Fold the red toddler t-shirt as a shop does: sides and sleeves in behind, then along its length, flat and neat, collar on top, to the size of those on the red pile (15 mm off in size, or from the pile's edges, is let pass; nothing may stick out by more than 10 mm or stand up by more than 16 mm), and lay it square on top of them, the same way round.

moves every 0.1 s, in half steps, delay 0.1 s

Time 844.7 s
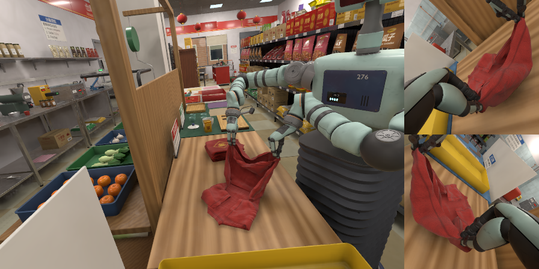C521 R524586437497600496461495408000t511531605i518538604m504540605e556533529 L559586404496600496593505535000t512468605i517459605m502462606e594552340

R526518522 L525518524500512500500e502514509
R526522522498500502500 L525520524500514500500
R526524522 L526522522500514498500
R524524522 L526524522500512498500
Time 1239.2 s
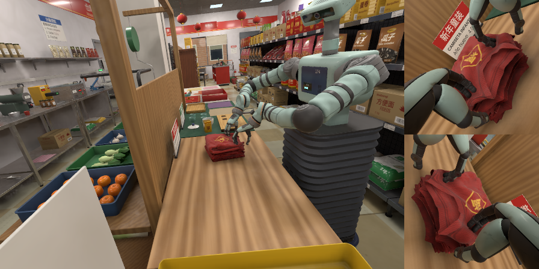C521 R532604508493600498420494440040t512513605i517565605m503565605e580552592 L540604475493600498597506478040t513487604i518435605m503435605e581551398

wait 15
L502496498
R504488501502502500500 L502488498
R504478501 L500480498500500498500
R502470498 L500470498
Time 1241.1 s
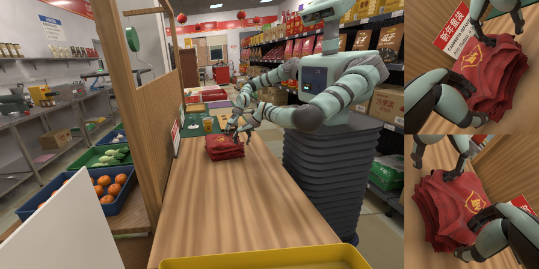C521 R532602508493600499420494441040t512513605i517565605m503565605e580551592 L540603475493600498597506477040t513487604i518435605m503435605e581550397

R500466500 L501462496502502500500
R495462503500496502500 L497460493502506502500
R492462506500492502500 L492462488502512502500
R485466511498486502500 L486466480502518502500
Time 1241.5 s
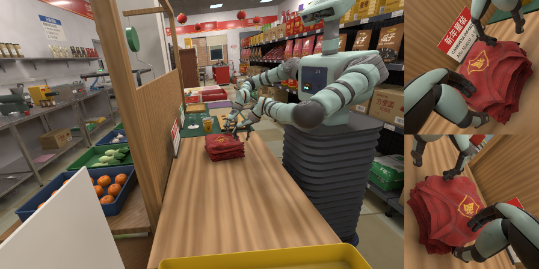C521 R531595509492600499421493439040t512513605i517565605m503565605e579546594 L540595474493600499596507474040t513487604i518435605m503435605e581545394

R476470513497482503500 L479470475501522504500
R474478515497480503500 L477478474501524504500
R476484515497480503500 L479484475503524505500
R476490513495480503500 L479490477503522503500
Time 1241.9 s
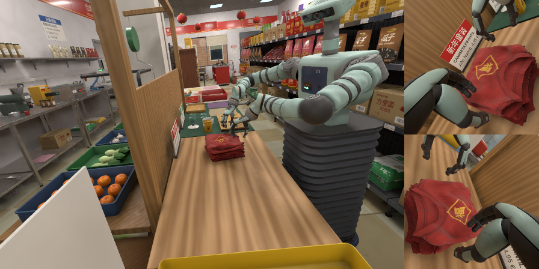C521 R526590512491599495430490429040t512513605i517565605m503565605e579540596 L535590469490599501591510459040t513487604i518435605m503435605e583540387

R477492511496482501500 L479494477502520502500
R476494513498482502500 L481494477502522502500
R477494511498480502500 L481494477503522503500
R477494511496480501500 L479494477503520503500
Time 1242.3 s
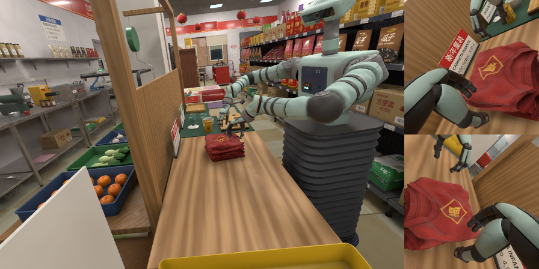C521 R520589515491599491441487420040t512513605i517565605m503565605e579538597 L530589464489599505582512444040t513487604i518435605m503435605e586537382

R477494511496482501500 L479496477504520501500
R475496511498482502500 L478496479504522501500
R475496509498480502500 L478496479503522503500
R477496509498480502500 L480498479502520500500
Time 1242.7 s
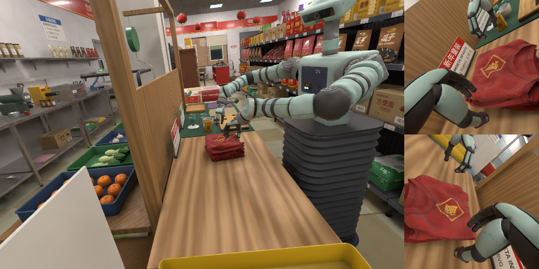C521 R514589517492599487453485413040t512513605i517565605m503565605e578539595 L524589460489599510572515432040t513487604i518435605m503435605e587533380

R480496508496482501500e488510483 L479496483502516500500e495480503
R484496507498488500500 L485494486502512502500
R491496504498492500500 L490496490502510502500
hold
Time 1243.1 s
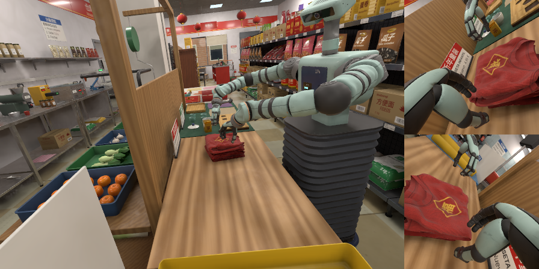C521 R510589518494599484464483408040t512513605i517565605m503565605e576540592 L520589456489599512564517425040t513487604i518435605m503435605e587531380

R502496498500498502500 L502496498
R502498498
hold
hold
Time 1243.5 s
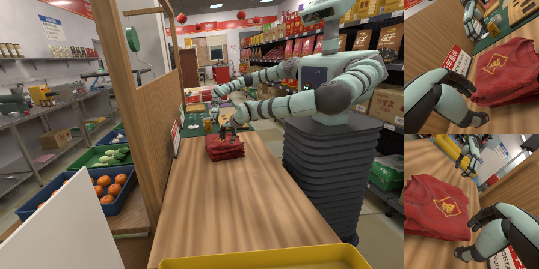C521 R510589519493598483465482408040t512513605i517565605m503565605e576541592 L520588456489599513563517424040t513487604i518435605m503435605e587531380

hold
L502498500
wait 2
R502496500500504498500t500498500i500503500m500503500 L502498500500496498500t500502500i500497500m500497500
R502498500500508498500t500492500i500508500m500508500 L502498500500492498500t500507500i500493500m500493500
R502500500501512496500t500487500i500513500m500513500 L502500500500488498500
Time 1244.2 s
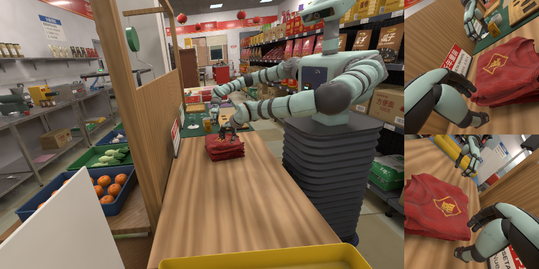C521 R509589519494598484462483409046t512510605i517569605m503569605e576540592 L520589456490599513565516426045t513489604i518432605m503432605e586531380

R502502500503514497500t500483500i500516500m500516500 L502502500501484496500
R502502500503518497500m500512500 L500502500501482496500
R502502500501520496500i500507500 L500502498499480496500
R502502498501520494500i500502500 L500502498499480496500
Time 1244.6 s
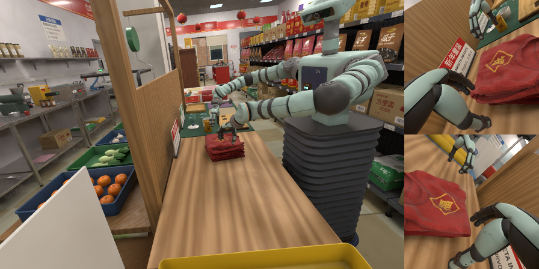C521 R509590519495599486452485413077t512494605i517584605m503584606e576538593 L519590456491599512574515434053t512494604i518428605m503428605e586531381

R502502498501522494500 L500502498501478494500
R502502500501522496500 L500504498501478494500
R502504500501520496500 L500504498501480496500
R502502500499520494500 L498502498501480496500
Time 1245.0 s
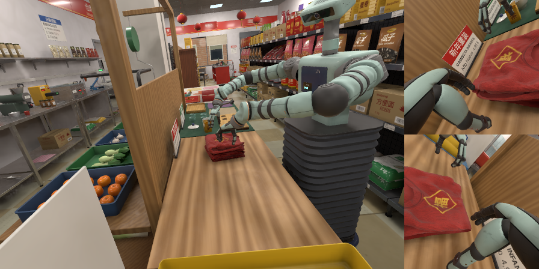C521 R509591519497599487438488422079t512493604i518585605m503585606e576536593 L519591455494599511584511447053t512494604i518428605m503428605e586533382

R502502500499522494500 L498502498503478495500
R502502500499522496500 L500504500503478495500
R502502500499520496500 L500504500501480496500
R502502500499520494500 L500502498501480496500e494502509
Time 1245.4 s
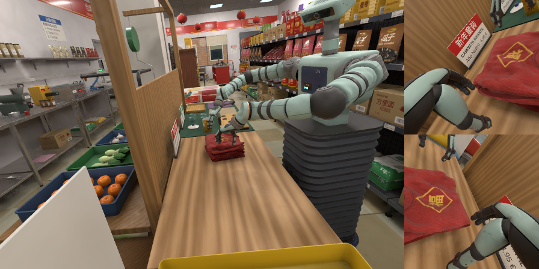C521 R509592519499599487426490433079t512493604i518585605m503585606e576536593 L518593455496599512592509461053t512494604i518428605m503428605e585535383

R502502498499520494500 L500502498503478497500
R502504500499520496500 L500502498503478497500
R502504500499522496500 L500504498503478497500
R504502501499522496500 L500504498503478497500
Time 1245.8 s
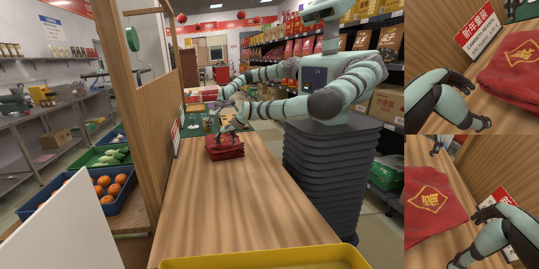C521 R509594519501599486415494448079t512493604i518585605m503585606e575536593 L518594455497599514598506479053t512494604i518428605m503428605e584537384

R502502500499522496500 L500502498503478495500
R502502500499520496500 L498502498503480497500
R502502500497520495500 L498504498505480497500
R502502500497522495500 L500504498505478497500
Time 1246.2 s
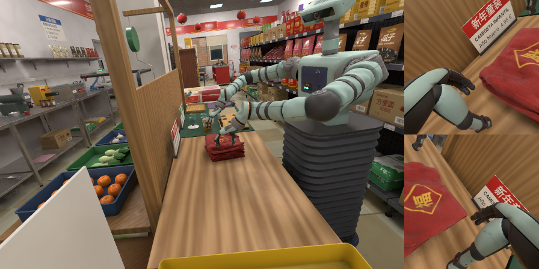C521 R509595520503599485408496460079t512493604i518585605m503585606e575537592 L517595455497599515600504493053t512494604i518428605m503428605e584538386

R502504500499522496500 L500502498503478497500
R502504500497520495500 L500502498503478497500
R502502500497520495500e494500492 L500502498505480497500
R504502501497520495500 L500502498505480497500
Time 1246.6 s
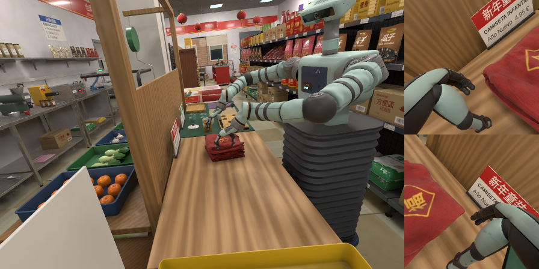C521 R509596520504598482403499476079t512493604i518585605m503585606e575538591 L517596454498598518599501510053t512494604i518428605m503428605e583540388

R504502501498518498500 L501502496502482498500
R502500500498514498500 L500502498502486498500
R502498500498508498500 L502500498502490498500
R502498498500504500500
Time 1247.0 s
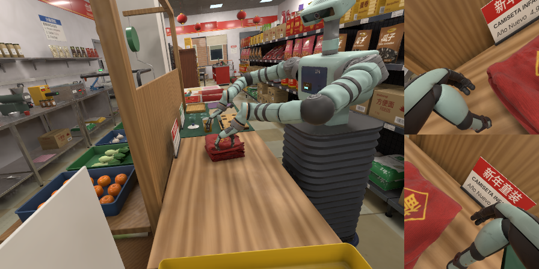C521 R509597520504598480401502488079t512493604i518585605m503585606e574539591 L516597454497598520598498522053t512494604i518428605m503428605e582541389

R502498498
R502498498500500500500
hold
L502498500
R500500498 L502502500
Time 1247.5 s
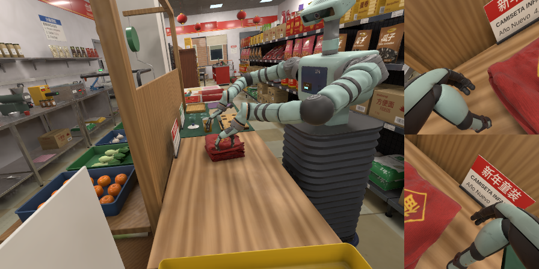C521 R509598520504598480401502489079t512493604i518585605m503585606e574539591 L516597454497598521597498523053t512494604i518428605m503428605e582541389

R499504496502500500500 L502506502
R498510491 L501512504
R496512489502500500500 L501516506e496506509
R494516488504500501500 L500518508
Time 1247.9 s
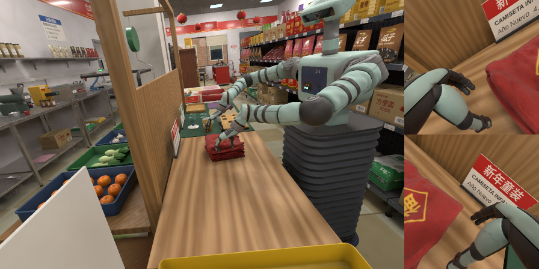C521 R508601518504598481401502489079t512493604i518585605m503585606e573541589 L516601455497598521597498523053t512494604i518428605m503428605e582543390

R495516485 L500520508500500502500
R495516485502500502500 L500520510
R497518485 L500518510
R497516485502500500500 L502518511
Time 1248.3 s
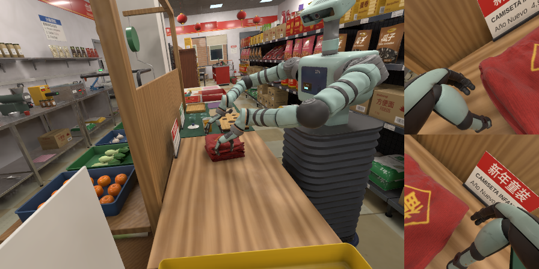C521 R507605515503598482401501489079t512493604i518585605m503585606e572544585 L515606457496598520597499523053t512494604i518428605m503428605e581546393

R497512487 L502516511
R498508489 L500510510
R500506492 L501506506
hold
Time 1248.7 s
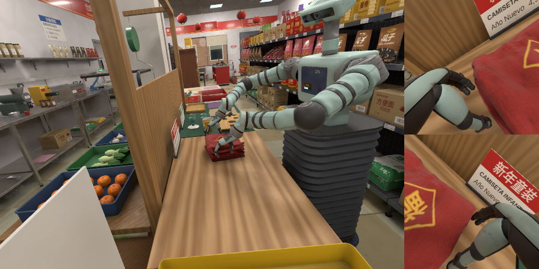C521 R506607513503598483401501488079t512493604i518585605m503585606e571546582 L515609459496598520597499523053t512494604i518428605m503428605e581548395

hold
L502496500
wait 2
R502496498 L502496500
R503496497 L503496503
R503496495 L503494505
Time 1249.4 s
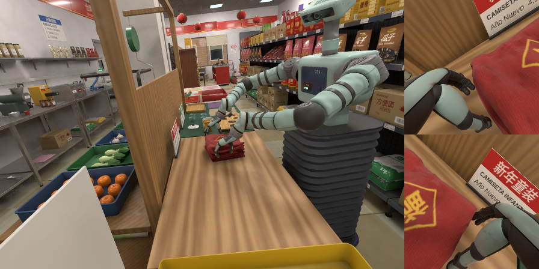C521 R506607513503598483401501489079t512493604i518585605m503585606e571546582 L515609460496598520597499523053t512494604i518428605m503428605e581548396

R503496495 L501494506
R504496493 L501494506
R504496493 L501494506
R503496495 L501492506
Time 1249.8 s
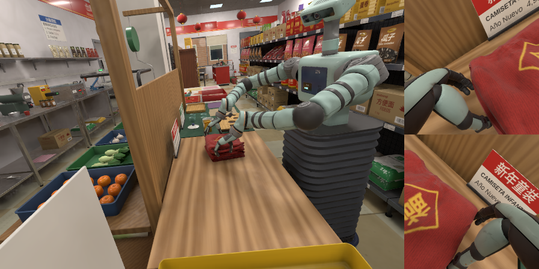C521 R506607512503598483401501488079t512493604i518585605m503585606e570547581 L515608461496598520597499523053t512494604i518428605m503428605e580548397

R503496495 L501492506
R503496495 L502492509
R503494495 L502492509
R503494495 L501492506
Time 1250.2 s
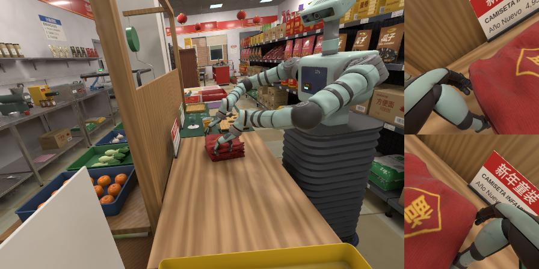C521 R506607510503598483401501489079t512493604i518585605m503585606e570547581 L515607463496598520597499523053t512494604i518428605m503428605e580548398

R503496495 L501492504
R503496497
L503494503
R502496498
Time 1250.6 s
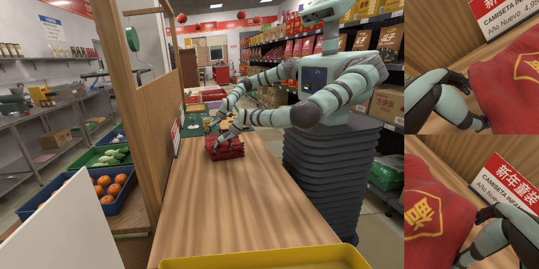C521 R506607510503598483401501489079t512493604i517585605m503585606e570547580 L515606464496598520597499523053t512494604i518428605m503428605e579548399

L502496500
hold
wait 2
R502496502 L503496497500500498500
R503496505500500502500 L504496493
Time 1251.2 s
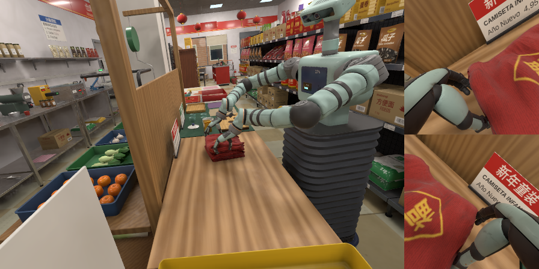C521 R506607510503598483401501488079t512493604i517585605m503585606e570547580 L515606464496598520597499523053t512494604i518428605m503428605e579547399

R502496509 L503496488
R501496513 L506496485
R501494513 L506494483
R503492513 L504494482
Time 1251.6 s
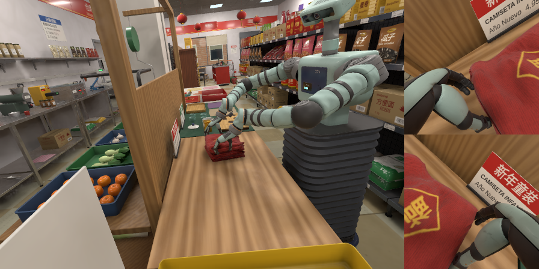C521 R506606512502598483401500488079t512493604i518585605m503585606e571546582 L515606461497598521597498523053t512494604i518428605m503428605e580547396

R503490515 L504492482
R503486515498500500500 L506490483
R505484513 L506488485
R505484513498500500500 L505486487e500486492
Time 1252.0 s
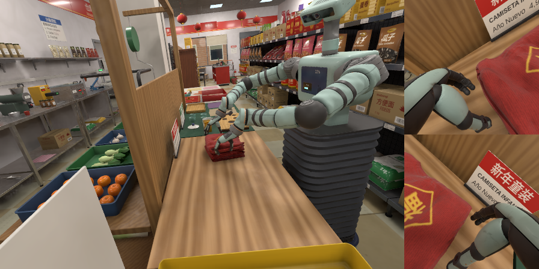C521 R506605515503598482401501488079t512493604i518585605m503585606e572545585 L516605458497598521597498523053t512494604i518428605m503428605e582546393

R505482513 L503484488
R504482511498500500500 L502482490
R504482509 L504482491
R505480507498500500500 L504482491
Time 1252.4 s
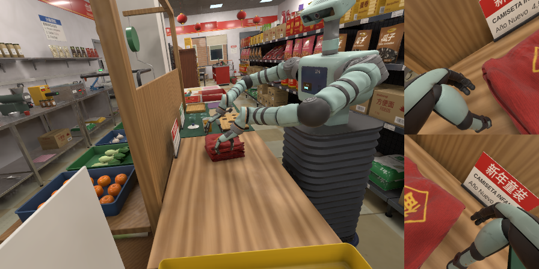C521 R507601518503598480401501488079t512493604i518585605m503585606e573542588 L516601455497598521597498523053t512494604i518428605m503428605e582543391

R503480507 L504482493
R503482505 L503482495
R503486503 L503484495
R503490503 L503488497
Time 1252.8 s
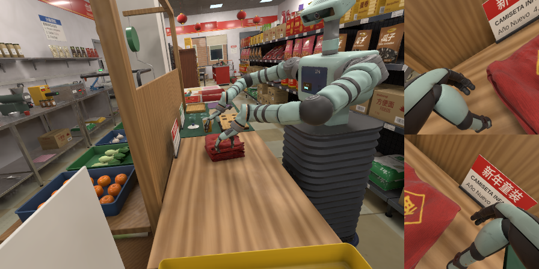C521 R507598519503598480401501489079t512493604i518585605m503585606e574540589 L516598454497598521597498523053t512494604i518428605m503428605e582541389

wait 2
R502496498
hold
Li500499500
Lt514493501i500491499m500496501
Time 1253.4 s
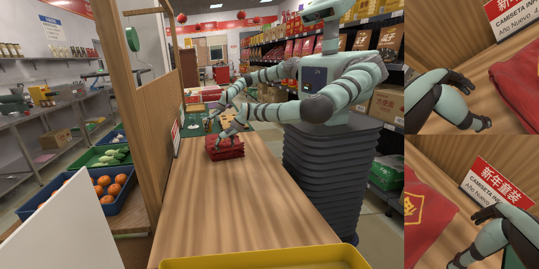C521 R507597519503598480401501488079t512493604i518585605m503585606e574540590 L516598454497598521597498523053t512494604i518428605m503428605e582541389

Lt536475495i501477495m500484501
Lt545455482i503465487m500465495
Lt532441467i504465481m500457487
Lt499439461i503478485m501466485
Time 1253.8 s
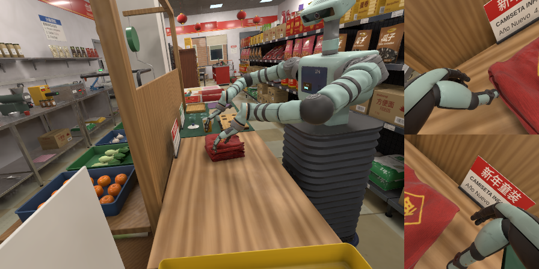C521 R507597519503598480401501488079t512493604i518585605m503585606e574540590 L516598454497598521597498523047t560454590i521393594m503394602e582541389

Lt486458471i502489490m501481488
Lt489481485i501493493m500491492
Lt494493495m500493493
Rt500503500i500497500m500498500 Lt496498500
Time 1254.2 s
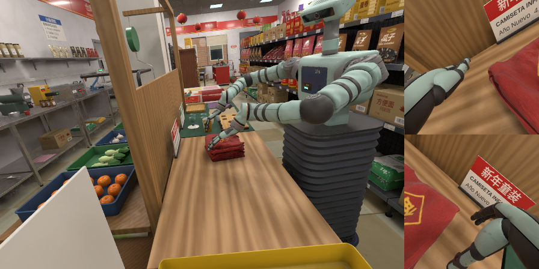C521 R507597519503598480401501488079t512493604i518585605m503585606e574540590 L516598454497598521597498523024t550414561i523380582m504374588e582541389

R500494498t500505500i500495500m500496500 L502496498500504502500t497498500
R499492496502496500500i500495500m500496500 L500496498497508503500t498500501
R499490494504492501500t500504500i500496500m500496500 L500496498497510505500t500500501
R497488493506492501500t500504500i500495500m500496500 L500498498496514507500
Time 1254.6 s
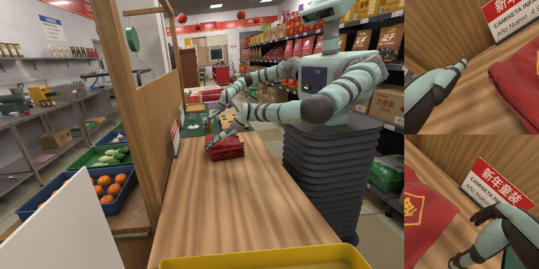C521 R507597519504598481401501486069t513499605i517579605m503581606e573540589 L516597454496598519598501518025t547413562i523380582m504371586e583541388

R496486491507490504500t500504500m500495500 L502498498496518509500t499500500
R496484489509488504500t500504500i500496500m500495500 L502498498498520510500t501500500
R496484489510488502500t500504500i500496500m500495500 L500498498498520510500t499500500
R496484489508490502500t500504500i500496500m500495500 L500498498496520509500
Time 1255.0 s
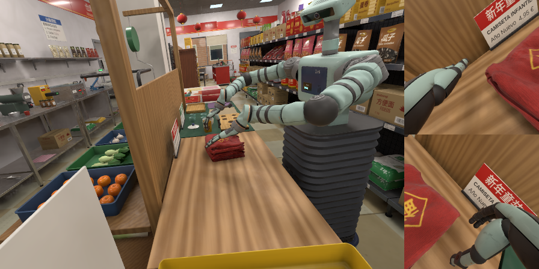C521 R505594517503599488403500477058t513503605i517574605m504575606e571538587 L516598453492598518600508504025t547413562i523380582m504371586e584541386

R496486489508490502500t500504500i500496500m500495500 L502498498496520509500
R494486488507488504500t500504500i500495500m500495500 L500498498498520508500
R496488489505488503500t500504500i500495500m500495500 L500498498498520508500
R497488487506488501500t500504500i500495500m500495500 L500498498498520508500
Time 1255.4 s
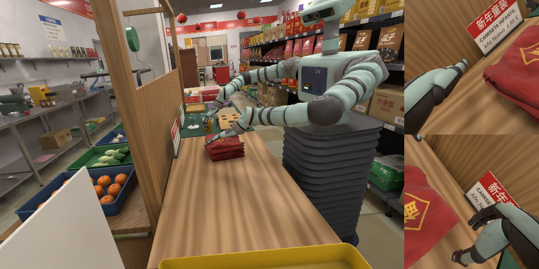C521 R504592515502600493405500469048t513508605i517568605m504569606e569536585 L515598453488598517598514488025t546413562i523380582m504371586e586541384

R497488487506488501500t500504500i500495500m500495500 L500498500500520508500
R497490487505488503500t500504500i500495500m500494500 L500498500500520508500
R496490489503488503500t500504500i500495500m500494500 L502498498498520508500
R496490489504488501500t500504500i500495500m500494500 L502498498499520506500
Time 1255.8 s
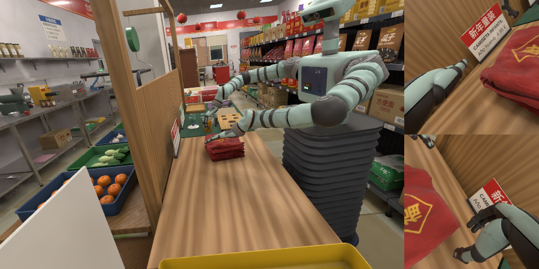C521 R502590512501600498409500459036t513513605i517562605m504561606e568535582 L515598453485597518594520471025t546413562i523380582m504371586e587541382

R497492487504488501500t500504500i500495500m500494500e491492486 L500498500499520506500e497484497
R497494487502488502500t500505500i500495500m500494500 L500498500501520506500
R497494487500490502500t500505500i500494500m500494500 L500498498501520506500
R497494487500490500500t500505500i501494500m500494500 L500498500499520506500
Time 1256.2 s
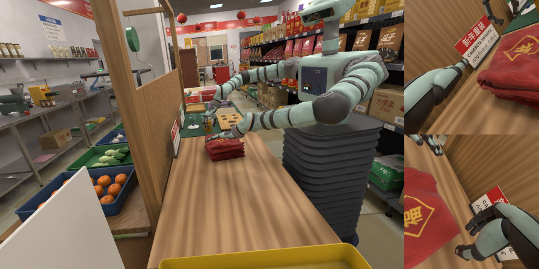C521 R501589509500600499412500452024t513518605i517555606m504554606e566534580 L514598453483596520587524457025t546413562i523380582m504371586e587538381

R497496487502488500500t500505500i501494500m500494500 L500500500499520504500
R497498487500488500500t500505500i500494500m500494500 L500500500499522504500
R497498485500488498500t500506500i500494500m500494500 L502500502499522504500
R497496485500488498500t500506500i500494500m500494500 L502500502499520504500
